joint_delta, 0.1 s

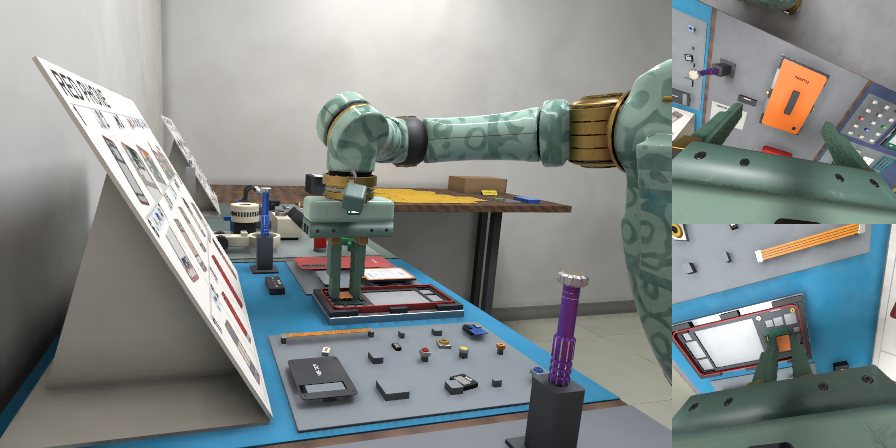R joints 99 55 -80 106 -133 114 -69, 543 -281 26, 0 0 -100, 99 -14 0, 18. L joints 138 44 -95 97 159 -128 101, 535 224 234, 0 0 -100, 0 100 0, 110. Torso joints 143. Base. Camera 807 268 221, -40 -90 -18, -91 40 5

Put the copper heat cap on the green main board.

R499500500499500499500515 B500500500
